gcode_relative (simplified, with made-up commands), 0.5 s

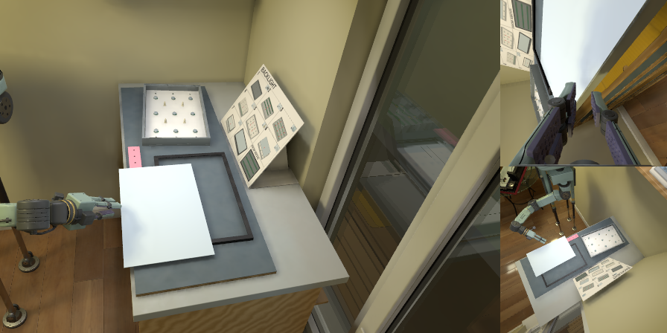R 614 -394 54, 60 58 -55, -41 -37 -83, 20. Base. Camera 739 -1239 913, 24 74 -63, 97 -20 13

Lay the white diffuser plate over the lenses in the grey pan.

G91 G1 X-8.9 Y-2.1 Z-17.3 A14.3 B-13.1 C-1.8 S20.3
